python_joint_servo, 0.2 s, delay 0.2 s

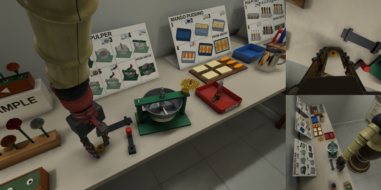R joints -22 28 33 81 1 37 -8, 596 235 26, 0 1 -100, 50 -87 0, 42. Torso joints 255. Base. Camera 256 168 506, 72 -24 -65, -37 -93 -7
arm.servo_j([-0.389, 0.495, 0.581, 1.419, 0.010, 0.638, -0.142])
arm.gripper.move(0.042)
torso.move(0.255)
base.move(0.000, 0.000, 0.000)

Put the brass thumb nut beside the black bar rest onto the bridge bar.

arm.servo_j([-0.390, 0.497, 0.584, 1.419, 0.010, 0.630, -0.142])
arm.gripper.move(0.019)
